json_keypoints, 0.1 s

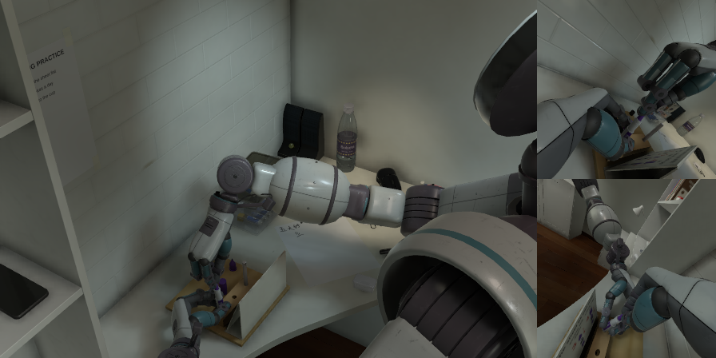R 651 153 142, 0 0 -100, -18 98 0, 0, tips 19 53 152, 25 67 155, 9 54 86. L 645 149 65, 9 -94 -32, -100 -9 0, 9, tips 21 -43 153, 33 -71 154, 8 -73 154. Base. Camera -236 706 1177, 63 -51 -59, -65 -76 -3
{"right": {"points": [651.7, 153.6, 262.3, 653.3, 143.6, 142.3, 649.7, 163.3, 142.3], "thumb": [19.0, 53.3, 152.1], "index": [24.6, 67.4, 155.3], "middle": [8.7, 54.3, 86.3]}, "left": {"points": [634.8, 262.7, 102.7, 631.0, 148.1, 64.5, 659.7, 150.7, 64.6], "thumb": [21.5, -43.0, 152.6], "index": [33.1, -70.9, 154.2], "middle": [8.3, -73.4, 154.3]}, "base": [0.0, 0.0, 0.000]}

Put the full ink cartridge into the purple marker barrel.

{"right": {"points": [651.4, 152.0, 244.3, 652.7, 141.6, 124.4, 649.1, 161.3, 124.3], "thumb": [22.1, 57.8, 150.8], "index": [25.7, 61.0, 153.3], "middle": [8.7, 54.3, 85.7]}, "left": {"points": [635.7, 262.4, 102.2, 636.2, 148.2, 64.0, 656.1, 150.0, 64.1], "thumb": [21.9, -57.5, 147.4], "index": [31.9, -64.0, 151.9], "middle": [7.8, -64.4, 150.4]}}
